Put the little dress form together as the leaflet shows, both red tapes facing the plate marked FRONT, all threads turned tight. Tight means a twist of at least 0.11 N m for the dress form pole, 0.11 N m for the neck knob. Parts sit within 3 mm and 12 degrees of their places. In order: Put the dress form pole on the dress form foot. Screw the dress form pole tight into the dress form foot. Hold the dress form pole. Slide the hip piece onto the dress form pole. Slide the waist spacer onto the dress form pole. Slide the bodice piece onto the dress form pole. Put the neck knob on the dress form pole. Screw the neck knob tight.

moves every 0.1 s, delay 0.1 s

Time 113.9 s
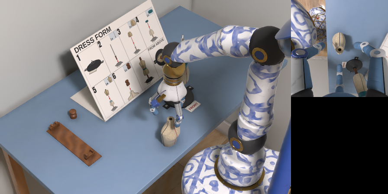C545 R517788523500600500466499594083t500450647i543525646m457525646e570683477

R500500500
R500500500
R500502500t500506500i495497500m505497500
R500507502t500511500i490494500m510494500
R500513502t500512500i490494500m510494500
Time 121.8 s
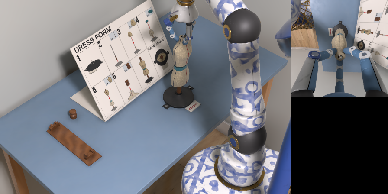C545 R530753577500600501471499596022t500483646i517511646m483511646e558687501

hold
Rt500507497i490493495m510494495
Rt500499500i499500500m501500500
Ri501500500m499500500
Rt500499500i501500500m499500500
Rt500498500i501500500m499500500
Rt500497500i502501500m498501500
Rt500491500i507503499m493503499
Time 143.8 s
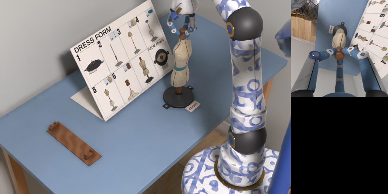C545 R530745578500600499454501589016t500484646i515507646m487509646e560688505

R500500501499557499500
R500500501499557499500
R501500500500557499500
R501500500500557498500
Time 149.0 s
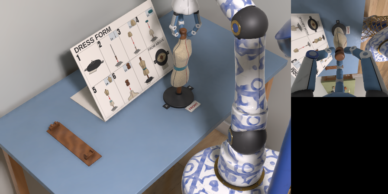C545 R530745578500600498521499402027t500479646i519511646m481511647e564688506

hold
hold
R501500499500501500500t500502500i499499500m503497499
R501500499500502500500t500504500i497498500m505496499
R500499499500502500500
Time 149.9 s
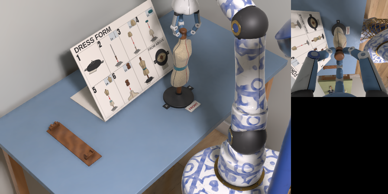C545 R530745578500600498512498401022t500480647i515508647m484510647e564688506

R500500500500549498500t500506498i494497497m506496497
R500501500499556498500t500507498i493496496m509494496
R500501501500557499500t500506498i493497496
R500500501500557499500t500506498i492497496m508494496
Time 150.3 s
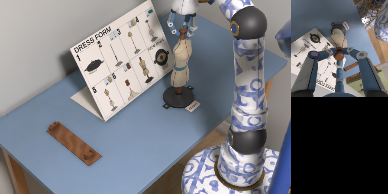C545 R530745578500600498453498412018t500482646i514507647m485510647e563688506

R500500500500557499500i491496495m509492495
R500501501499557498500t500507497i490495495m510492495
R500501501499557498500i489495494m510491494
R500500501500557498500t500508496i488495493m511490493e501500501
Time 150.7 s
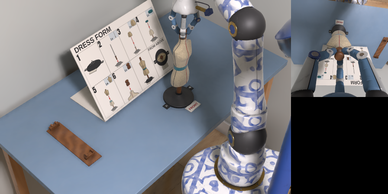C545 R530745578500600498403499475017t500483646i514507646m485510646e562688505

R501500501500557498500t500509496i486495493m512490493
R501500501500557499500
R501500501500557499500
R501500500500557499500
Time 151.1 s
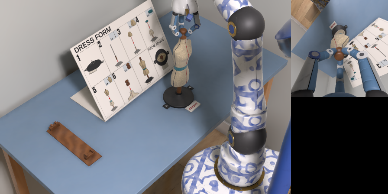C545 R530745578500600498416501554017t500483646i514507646m486510646e561688505

R501500501499557498500
R501500500499557498500m511489493
R502500500500557499500
R502500500500557499500
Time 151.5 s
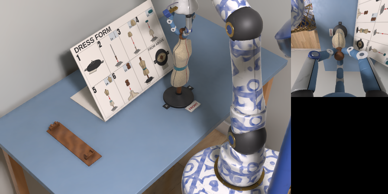C545 R530745578500600498493502600017t500483646i514506646m486510646e560688504

R502500500500557498500
R501500500499557498500
R501500499500557499500t500510495i486497493
R501500499500557499500
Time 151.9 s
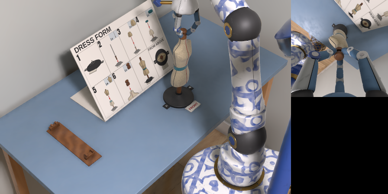C545 R530745578500600498569501572016t500483646i514506646m486510646e559688504

R501500499500557499500
R501500499499557499500
R501500499499557499500
R501500499499557498500
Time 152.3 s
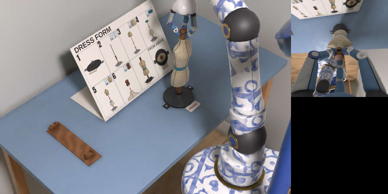C545 R530745578499600499600501508016t500483646i513507646m486509646e558688503

R500500499500557498500
R500500499500557498500e501500500
R500500499500553499500
R500500499500534499500
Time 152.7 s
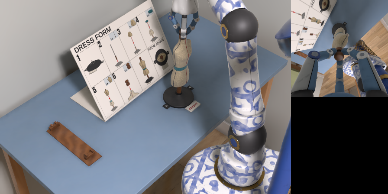C545 R530746578500600498567499425016t500483646i513507646m485509646e557688503

R500500499500513500500
R500500500500502500500
Ri488496494
Rt500506497i492498497m508493496
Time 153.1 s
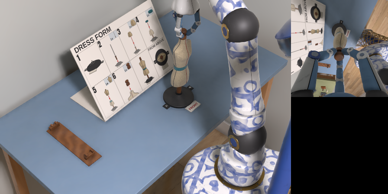C545 R530746578500600499550499413016t500483646i513507646m485509646e557688503

R500500500500498500500t500502499i497499499m503498499
R500500500500495500500t500499500i501500500m499500500
R499500500500487500500t500499500i501501500m499501500
R499500499500478501500t500498500i502501500m499501500
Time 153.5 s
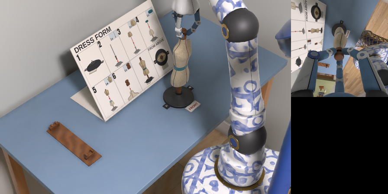C545 R530745578500600499557499418020t500482646i514508646m484510647e557688503

R500500499500464501500t500498500m498501500
R500500500500451501500i501500500
R500500501500444501500i501500499
R500500500500443501500
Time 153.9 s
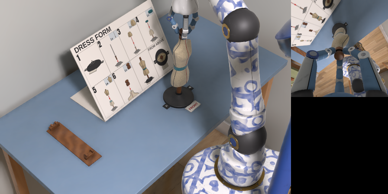C545 R530746578500600498595500469024t500480646i516509646m482511647e558688503

R500500500500443501500
R500500500500444502500
R500500500500443502500
R501500500500443501500
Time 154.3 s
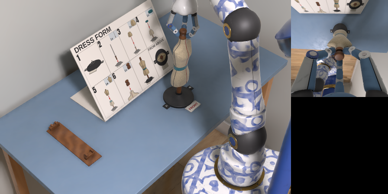C545 R530746578500600498592501540024t500480646i516509645m482511647e558688504

R500500500500443501500
R500500500500443501500
R500500500500443502500
R500500500500443502500
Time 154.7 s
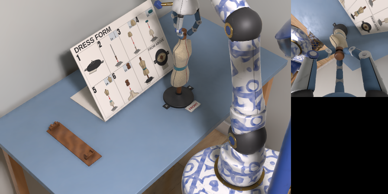C545 R530746578500600499532501595024t500480646i517510645m482511647e559688504

R500500500500443501500
R500500500500443501500i499499501
R500500500500444501500
R500500500500444501500
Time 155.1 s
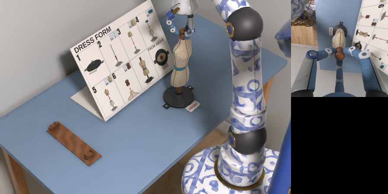C545 R530746578500600498452501588024t500480646i517510646m482511647e560688504

R500500500500443501500
R500500500500443501500i499498499
R501500500500443501500i499498499
R501499500500443502500
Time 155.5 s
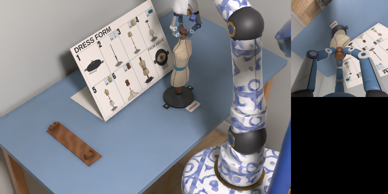C545 R530746578500600498401500514024t500480646i516509646m482511647e561688505

R501500500500443502500i499499499
R500500500500443501500
R500500500501443501500
R500500500501443502500e506500502
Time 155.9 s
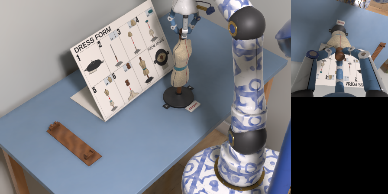C545 R530746578500600498417499445024t500480646i516509646m482511647e562688505

R500499500500443502500
R500499500500443501500
R500500500500442501500i500501500
R500500500500447502500
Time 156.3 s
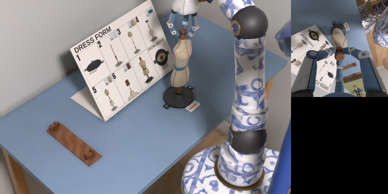C545 R530746578500600498485498401023t500480646i516509645m482511647e564688506

R500500500500466501500
Ri502501501
R500500500501498500500t500499500i503501501
Ri503501501m499500500
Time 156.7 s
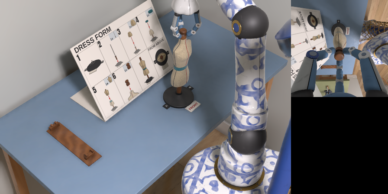C545 R530746578500600498525498403024t500480646i516510646m482511647e564688507

Ri502501500
Rt500502501i498499500m502498500
R499500500500501500500t500504501i496498500m504497500
R499500500500502500500t500504500m504498500
R500500500500502500500t500501500i496498500m501500500
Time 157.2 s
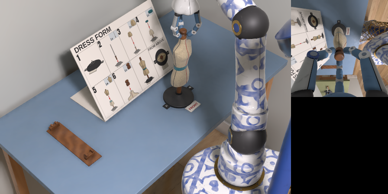C545 R530746578500600499525499403023t500480647i517509646m483510647e564688506

R500500500500504500500t500503499i498499499m503498499
R500500500499511500500t500507497i493496496m508495496
R500500500499521500500
R500500500500537499500m508495496
